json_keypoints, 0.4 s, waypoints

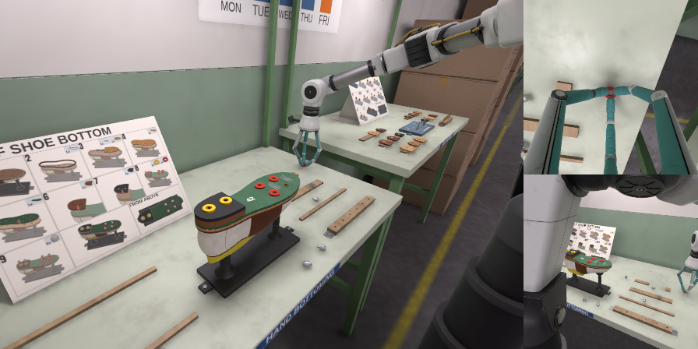R 539 -507 25, 0 0 -100, -57 -82 0, 11, tips 0 -11 199, 10 6 199, -11 6 198. Base. Camera 242 495 482, 39 -80 -45, -89 -46 5
{"arm": {"points": [539.1, -507.4, 144.8, 548.0, -494.8, 24.8, 530.4, -520.0, 24.8], "thumb": [0.0, -11.4, 198.7], "index": [10.2, 5.7, 198.5], "middle": [-10.7, 6.0, 198.0]}, "base": [0.0, 0.0, 0.000]}

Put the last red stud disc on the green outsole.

{"arm": {"points": [514.9, -396.0, 235.9, 520.6, -387.8, 115.9, 509.2, -404.2, 115.9], "thumb": [0.0, -8.9, 198.0], "index": [6.6, 3.8, 196.7], "middle": [-6.6, 4.1, 196.7]}}
